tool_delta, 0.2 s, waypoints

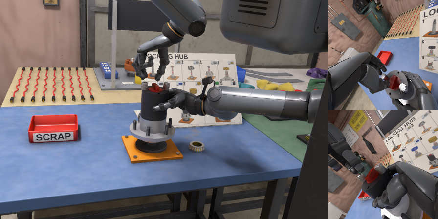R -1 341 931, -95 26 -15, -15 0 99, 77, tips 17 1 124, 28 94 125, 6 95 124, -17 94 121. L -19 250 926, 0 100 0, 95 0 -30, 26, tips 17 -27 123, 26 -69 124, 6 -69 124, -13 -42 59. Base. Camera 505, 3 36 93, 100 -8 0

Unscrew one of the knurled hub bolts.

R500500499500500500485t503542495i500476500m499486500r497493501 L515521500500500516501t500501501i500500501m500501501r500502505
